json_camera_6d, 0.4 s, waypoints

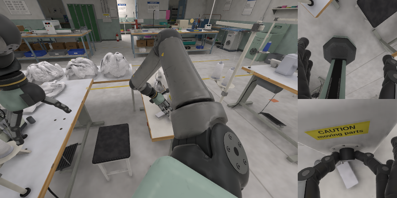R 132 39 821, 65 44 62, 18 70 -69, 22, tips 0 -21 145, 23 81 144, 0 18 147, -23 81 144. L -362 80 394, 0 80 60, 57 -49 66, 126, tips 0 76 145, 23 -74 147, 0 -74 147, -23 -74 147. Camera 1406, 0 -80 -60
{"right": {"position": [0.132, 0.039, 0.821], "rotation": [0.736, -0.560, -0.381, 0.179, 0.703, -0.689], "gripper": 0.022, "thumb": [0.000, -0.021, 0.145], "index": [0.023, 0.081, 0.144], "middle": [0.000, 0.018, 0.147], "ring": [-0.023, 0.081, 0.144]}, "left": {"position": [-0.362, 0.080, 0.394], "rotation": [-0.823, -0.341, 0.453, 0.567, -0.494, 0.659], "gripper": 0.126, "thumb": [0.000, 0.076, 0.145], "index": [0.023, -0.074, 0.147], "middle": [0.000, -0.074, 0.147], "ring": [-0.023, -0.074, 0.147]}}

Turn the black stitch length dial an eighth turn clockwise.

{"right": {"position": [0.131, 0.040, 0.819], "rotation": [0.774, -0.393, -0.496, 0.160, 0.880, -0.447], "gripper": 0.007, "thumb": [0.000, -0.007, 0.139], "index": [0.023, 0.079, 0.145], "middle": [0.000, -0.005, 0.136], "ring": [-0.023, 0.079, 0.145]}, "left": {"position": [-0.362, 0.080, 0.393], "rotation": [-0.823, -0.342, 0.453, 0.567, -0.495, 0.658], "gripper": 0.126, "thumb": [0.000, 0.076, 0.145], "index": [0.023, -0.074, 0.147], "middle": [0.000, -0.074, 0.147], "ring": [-0.023, -0.074, 0.147]}}
